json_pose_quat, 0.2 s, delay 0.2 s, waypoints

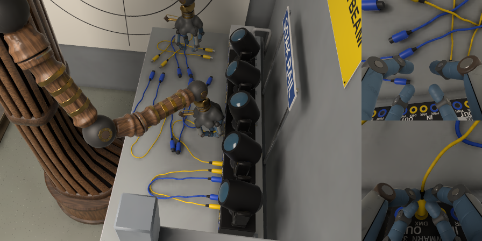R 702 -90 73, 32 -1 -95, 68 70 22, 11, tips 0 -15 176, 15 2 176, 6 16 175, -15 -5 175. L 545 353 158, 9 -2 -100, -58 82 -7, 43, tips 0 32 179, 31 0 178, 0 -31 178, -31 0 179. Base. Camera 632 -955 1391, -5 57 -82, 99 12 2
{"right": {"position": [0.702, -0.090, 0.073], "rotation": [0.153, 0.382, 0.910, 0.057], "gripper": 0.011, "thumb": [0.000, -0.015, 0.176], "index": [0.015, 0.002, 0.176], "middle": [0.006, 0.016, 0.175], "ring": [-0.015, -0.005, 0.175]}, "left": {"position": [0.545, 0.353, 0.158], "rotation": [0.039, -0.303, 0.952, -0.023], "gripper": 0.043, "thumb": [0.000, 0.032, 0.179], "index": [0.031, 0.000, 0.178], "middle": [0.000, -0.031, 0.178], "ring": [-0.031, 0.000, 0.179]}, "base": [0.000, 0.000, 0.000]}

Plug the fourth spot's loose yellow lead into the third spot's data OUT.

{"right": {"position": [0.721, -0.094, 0.080], "rotation": [0.155, 0.384, 0.908, 0.060], "gripper": 0.000, "thumb": [0.000, 0.013, 0.156], "index": [-0.024, 0.000, 0.144], "middle": [0.000, -0.019, 0.146], "ring": [0.020, 0.000, 0.146]}, "left": {"position": [0.545, 0.352, 0.158], "rotation": [0.039, -0.308, 0.950, -0.023], "index": [0.032, 0.000, 0.179], "middle": [0.000, -0.032, 0.179], "ring": [-0.032, 0.000, 0.179]}}
